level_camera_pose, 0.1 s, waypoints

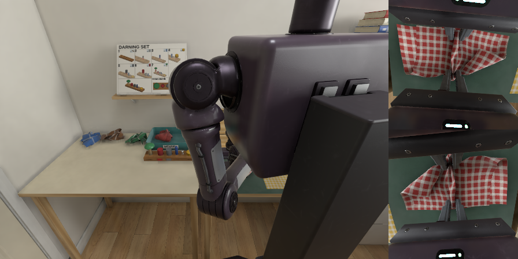R 189 668 766, 0 100 -10, -100 0 2, 13. L 186 667 674, 1 98 18, 100 0 -3, 11. Base. Camera 1482, -1 48 88, 100 2 0
R547667441500600490400500502013 L547667419501598518600500497011 B500500500

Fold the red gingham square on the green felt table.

R547668441500599490400500503006 L546667418500599517600501497005 B500499500
